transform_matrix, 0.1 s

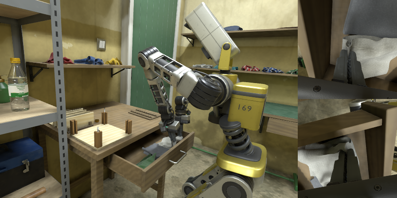R 271 -121 750, -14 15 -98, -99 -3 14, 2. L 269 -32 749, -15 -34 -93, 99 -5 -15, 4. Base. Camera -130 791 1182, 57 -79 -22, -80 -59 6
right matrix: 0.009 -0.989 -0.145 0.271 -0.988 -0.031 0.149 -0.121 -0.152 0.142 -0.978 0.750; gripper: 0.002
left matrix: -0.008 0.988 -0.154 0.269 0.939 -0.046 -0.341 -0.032 -0.344 -0.147 -0.927 0.749; gripper: 0.004
base: 0.000 0.000 0.000

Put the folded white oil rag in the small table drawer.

right matrix: 0.006 -0.989 -0.147 0.270 -0.989 -0.027 0.145 -0.122 -0.147 0.144 -0.978 0.748; gripper: 0.005
left matrix: -0.008 0.988 -0.154 0.268 0.940 -0.045 -0.339 -0.031 -0.342 -0.147 -0.928 0.747; gripper: 0.000
